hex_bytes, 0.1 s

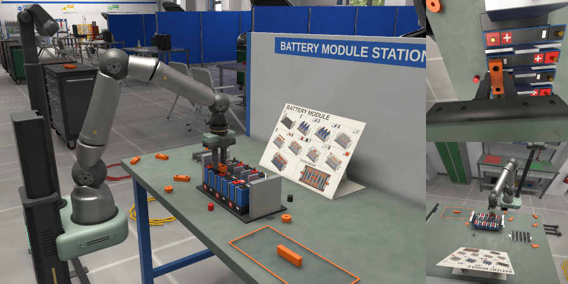R 14 503 1290, 0 100 0, 86 0 52, 21. Base. Camera 634, -1 31 95, 100 2 0

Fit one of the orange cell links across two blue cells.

80080182C800800800FF9800800800
